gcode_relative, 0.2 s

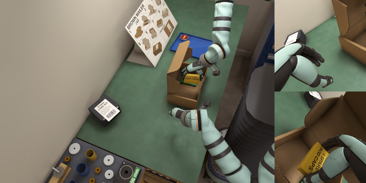R 415 9 123, -1 0 -100, 98 21 -1, 70, tips 14 0 104, 17 82 105, 3 83 105. L 403 228 122, -4 -34 -94, -100 10 0, 36, tips 12 -15 105, 18 -63 105, 3 -63 105. Base. Camera 273 698 996, 34 -49 -81, -90 -41 -13

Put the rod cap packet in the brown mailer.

T1 G91 G1 X12.5 Y30.4 Z-16.0 A-0.2 B-0.4 C-6.4 S55.1
T1 M100 (thumb) -1.6 0.1 0.6
T2 G91 G1 X0.0 Y0.4 Z-0.1 A0.0 B0.0 C0.0 S35.5
